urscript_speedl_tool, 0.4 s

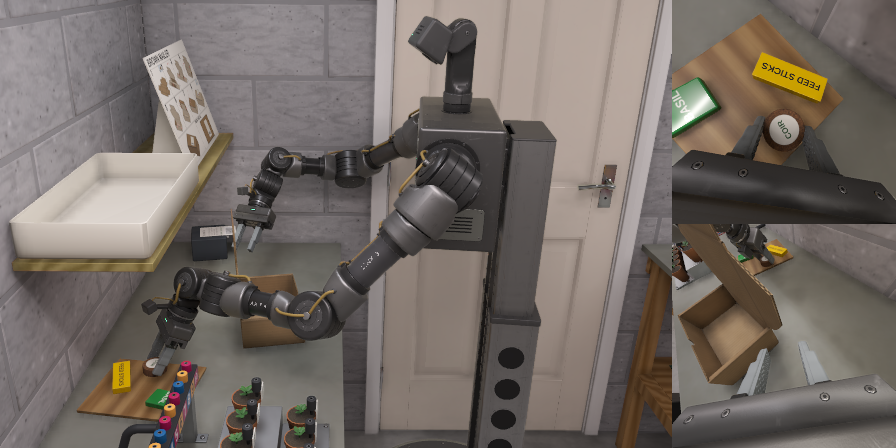R -258 737 1677, -28 65 -70, -92 2 39, 40. L -407 843 1253, -45 86 -22, -43 0 90, 52. Camera 871, 0 37 93, 100 -1 0

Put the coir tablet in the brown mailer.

speedl(in_tool([0.000, 0.000, 0.000, 0.00, 0.00, 0.00]), a=5) # right
rq_move(162) # right
speedl(in_tool([0.001, -0.074, -0.110, -0.60, 0.12, 0.42]), a=5) # left
rq_move(147) # left
